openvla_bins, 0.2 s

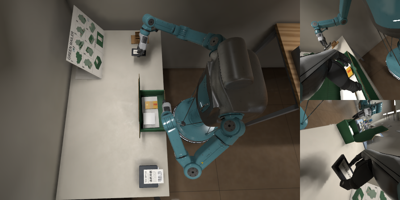R -81 -337 1261, -45 30 84, 0 94 -33, 35, tips 15 12 124, 16 79 125, 6 45 63. L 100 75 1139, -3 30 95, 6 95 -30, 71, tips 15 -3 124, 21 -90 126, 4 -89 125. Base. Camera 1218, 3 -32 -95

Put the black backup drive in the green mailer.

128 128 128 128 128 128 53 128 128 128 128 128 128 128 128 128 128 128 128 128 128 128 188 128 128 128 128 128 128 128 128 128 99 156 128
